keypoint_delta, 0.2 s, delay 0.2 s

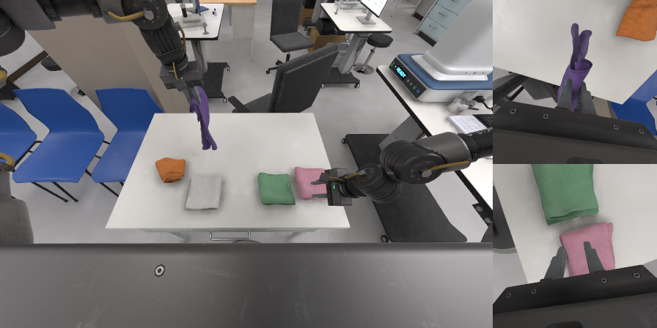R 251 550 239, -31 90 31, 0 -33 94, 34. L -178 361 492, 9 98 18, -99 10 -4, 12. Base. Camera 1432, 0 85 53, 100 0 0

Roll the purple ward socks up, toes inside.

R500500500 L559500479515500501503499501
